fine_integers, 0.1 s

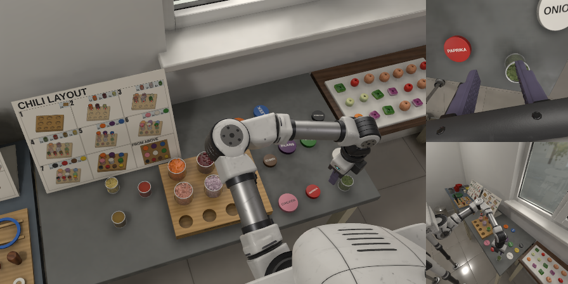R 534 -335 76, 0 1 -100, 38 -93 -1, 48. Base. Camera 109 241 1165, 50 -20 -84, -33 -94 3
53431,-33466,7635,-30736,-6033,-43,4837,0,0,0

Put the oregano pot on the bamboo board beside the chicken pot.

52456,-36349,6406,-30790,-6038,-45,4838,-8,19,1
